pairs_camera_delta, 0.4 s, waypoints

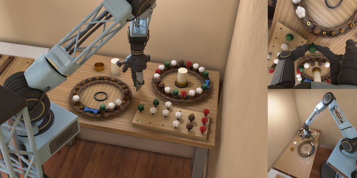R 14 -32 1837, -1 77 63, -31 -61 73, 23, tips 0 -24 175, 30 113 167, 0 22 177, -30 109 170. Base. Camera 1271, 1 -77 -64

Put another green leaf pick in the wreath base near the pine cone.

position x=-55 y=-38 z=+53 rotation rx=-0.1 ry=+0.0 rz=+0.6 grip=-14 thumb thumb_x=+0 thumb_y=+22 thumb_z=-8 index index_x=+0 index_y=-12 index_z=+7 middle middle_x=+0 middle_y=-33 middle_z=-15 ring ring_x=+0 ring_y=-8 ring_z=+4 | base forward=+0 left=+0 turn_left=+0.0
